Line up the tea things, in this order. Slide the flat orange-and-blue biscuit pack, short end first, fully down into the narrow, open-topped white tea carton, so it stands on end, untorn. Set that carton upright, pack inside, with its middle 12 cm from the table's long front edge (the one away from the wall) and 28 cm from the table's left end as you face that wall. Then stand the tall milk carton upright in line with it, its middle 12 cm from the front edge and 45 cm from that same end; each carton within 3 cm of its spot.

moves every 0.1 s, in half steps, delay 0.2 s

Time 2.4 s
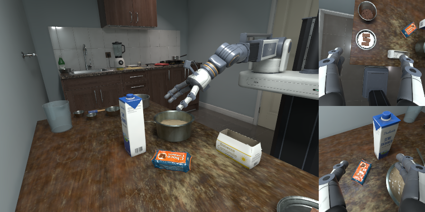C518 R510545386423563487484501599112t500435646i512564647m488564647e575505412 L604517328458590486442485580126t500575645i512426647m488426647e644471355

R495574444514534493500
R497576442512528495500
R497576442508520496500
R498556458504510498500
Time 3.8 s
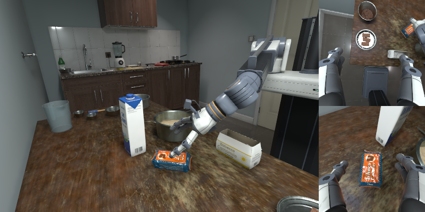C518 R509568369427567515512490599112t500435646i512564647m488564647e569523380 L603517328458590486442485580126t500575645i512426647m488426647e644471355

hold
R490518505t500507500i500496500m500496500
R480540507500502500500
R472552509i500496500m500496500
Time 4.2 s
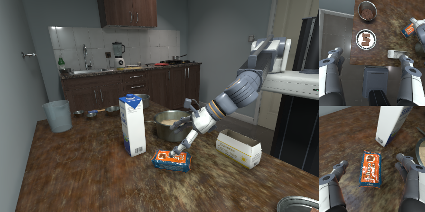C518 R509568369427567515512490599112t500435646i512564647m488564647e568523380 L603517328458590486442485580126t500575645i512426647m488426647e644471355

R470552510i500496500m500496500
R472548509i500496500m500496500
R474542507i500496500m500496500
R478534507500500500500t500499500i500499500m500499500
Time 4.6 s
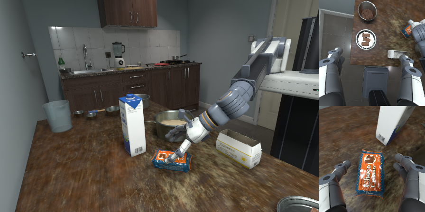C518 R503579371427567516513490599100t500442646i512559647m488559647e562534380 L603517328458590486442485580126t500575645i512426647m488426647e644471355

R484526507t500504501i500496501m500496501
R492514504t500501500i500499500m500499500
Rt500506500i500495500m500495500
Rt500501500i500500499m500500499
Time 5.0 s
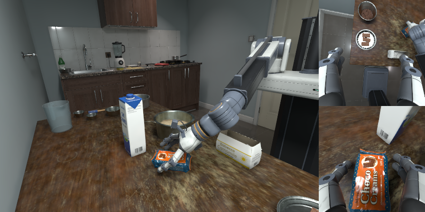C518 R499586372427567517513489599097t500442646i512556647m488556647e559539381 L603517328458590486442485580126t500575645i512426647m488426647e644471355

Rt500499499i500501499m500501499
Rt500506500m500493500
Rt500512501i500502500m500490501
Rt500512501
Rt500513500m500490500
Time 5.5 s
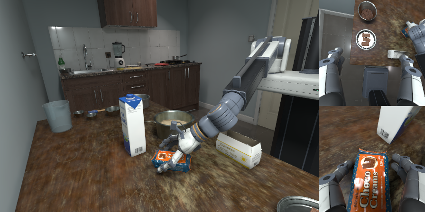C518 R499587372427567516513489599088t500448646i512555646m488551647e559539381 L603517328458590486442485580126t500575645i512426647m488426647e644471355

Rt500513499m500490499
Rt500513499m500490499
Rt500513499
Rt500513498
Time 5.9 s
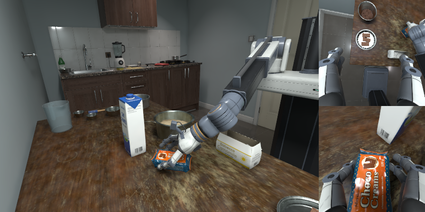C518 R499587372427567516513489599073t500460646i512556647m488544647e559539381 L603517328458590486442485580126t500575645i512426647m488426647e644471355

Rm500489499
Rm500487499
hold
Rm500485499
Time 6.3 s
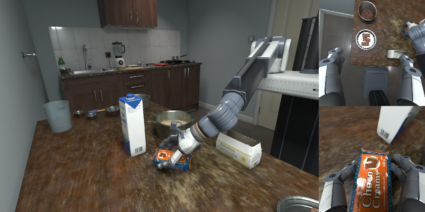C518 R499587372427567516513489599071t500463646i512556647m488546647e559539381 L603517328458590486442485580126t500575645i512426647m488426647e644471355

hold
R502492502
R504476500
R508456500
R518436497
R532422494
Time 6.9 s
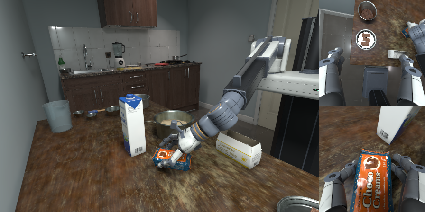C518 R499584372427567516512489599071t500463646i512556647m488546647e559536381 L603517328458590486442485580126t500575645i512426647m488426647e644471355

R550416489
R563420489
R565428487
R555436489
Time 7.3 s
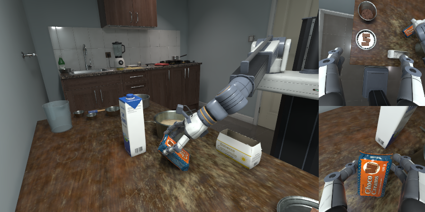C518 R507569370427567516512490599071t500463646i512556647m488546647e568522380 L603517328458590486442485580126t500575645i512426647m488426647e644471355

R534460494
R512484499
hold
hold
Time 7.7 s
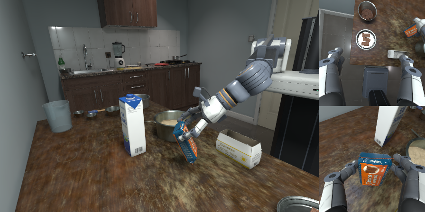C518 R516559368427567516512490599071t500463646i512556647m488546647e575515379 L604517328458590486442485580126t500575645i512426647m488426647e644471355

R502496502
R502488502e500490500 L502488502e500492500
R502472502e500474498 L500472502e500474500
R500454502e500458498 L500456502e500458500
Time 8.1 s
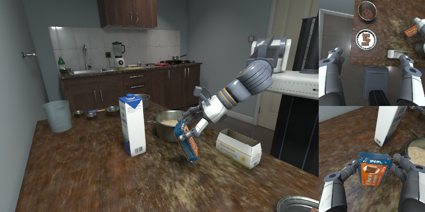C518 R516559368427567516512489599071t500463646i512556647m488546647e575515379 L603517328458590486442485580126t500575645i512426647m488426647e644470355

R500444502e500448498 L502446502e500450500
R502444502e500448498 L502444502e500448500
R502450502e500454498 L502450502e500454500
R502460502e500462498 L500460502e500462500
